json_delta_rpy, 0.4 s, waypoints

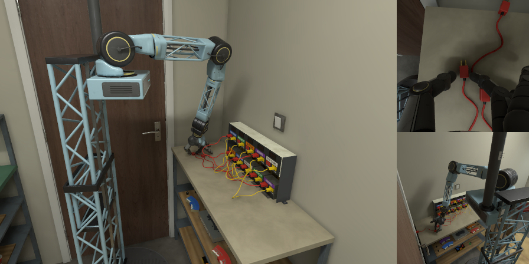R 429 471 27, -10 44 -89, 97 23 0, 29, tips 0 -27 176, 30 125 157, 0 25 178, -30 122 159. Base. Camera 285 -1076 737, 11 94 -34, 99 -11 2

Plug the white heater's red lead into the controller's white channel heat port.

{"arm": {"position": {"x": -0.8, "y": 0.4, "z": -3.2}, "thumb": {"thumb_x": 0.0, "thumb_y": -0.1, "thumb_z": -0.1}, "index": {"index_x": 0.0, "index_y": 0.0, "index_z": -0.9}, "middle": {"middle_x": 0.0, "middle_y": -0.3, "middle_z": -0.1}, "ring": {"ring_x": 0.0, "ring_y": 4.2, "ring_z": -4.2}}, "base": {"forward": 0.4, "left": 0.0, "turn_left": 0.0}}
